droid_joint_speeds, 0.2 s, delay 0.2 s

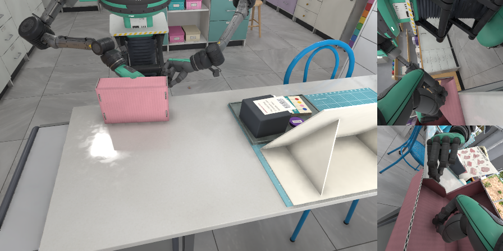R joints 52 41 -60 110 46 -51 -8, 514 -35 768, 28 -2 -96, 44 89 11, 0, tips 13 40 121, 23 44 124, 5 50 125, -10 42 60, -21 40 54. L joints 92 51 -109 92 -24 56 13, 475 69 796, 36 -71 -60, 88 48 -4, 0, tips 15 -42 122, 25 -50 126, 5 -49 125, -10 -42 59, -21 -41 54. Torso joints 190. Base. Camera 1272 -10 1284, -74 16 -65, 20 98 2

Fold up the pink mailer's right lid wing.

[0.00, 0.00, 0.00, 0.00, 0.00, 0.00, 0.00, 1.00, 0.000, 0.000, 0.000, 0.000, 0.000, 0.000, 0.000, 0.000, 0.000, 0.000, 0.000, 0.000, 0.000, 0.000, 0.000, -0.11, -0.24, -0.01, -0.16, -0.05, -0.10, 0.03, 1.00, 0.000, 0.000, 0.000, 0.000, 0.000, 0.000, 0.000, 0.000, 0.000, 0.000, 0.000, 0.000, 0.000, 0.000, 0.000, 0.000, 0.000, 0.000, 0.00]
